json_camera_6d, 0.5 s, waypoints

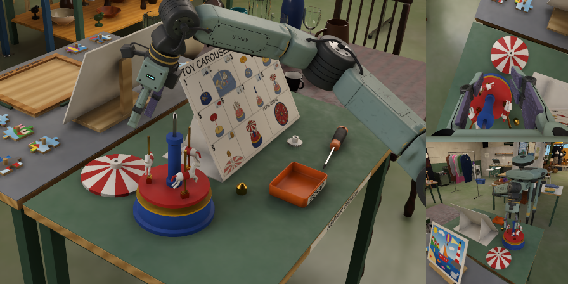R -159 -63 1252, -38 73 57, 27 -50 82, 52. Base. Camera 835, 4 -85 -52
{"arm": {"position": [-0.159, -0.063, 1.252], "rotation": [-0.885, -0.465, 0.006, 0.267, -0.498, 0.825], "gripper": 0.052}, "base": [0.000, 0.000, 0.000]}

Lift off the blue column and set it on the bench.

{"arm": {"position": [-0.070, -0.050, 1.203], "rotation": [-0.847, -0.523, -0.096, 0.216, -0.503, 0.837], "gripper": 0.052}, "base": [0.000, 0.000, 0.000]}
